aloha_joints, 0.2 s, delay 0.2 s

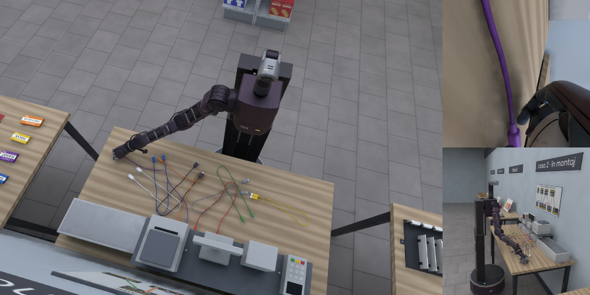R joints -3 31 46 53 -3 -22 -27, 244 -699 803, -29 -65 -70, 91 -41 1, 15, tips 14 20 90, 14 59 91, 5 37 62, -8 33 56, -18 33 50. Torso joints 771. Base. Camera 739 -66 2210, -43 -4 -90, -22 97 6
[-0.059, 0.545, 0.797, 0.925, -0.052, -0.384, -0.465, 0.19, 0.014, 0.020, 0.090, 0.014, 0.059, 0.091, 0.005, 0.037, 0.062, -0.008, 0.033, 0.056, -0.018, 0.033, 0.050, 0.771, 0.000, 0.000, 0.000]

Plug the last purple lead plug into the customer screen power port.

[-0.058, 0.546, 0.796, 0.923, -0.051, -0.383, -0.466, 0.10, 0.015, 0.025, 0.090, 0.015, 0.054, 0.091, 0.005, 0.037, 0.063, -0.008, 0.033, 0.056, -0.018, 0.033, 0.050, 0.771, 0.000, 0.000, 0.000]
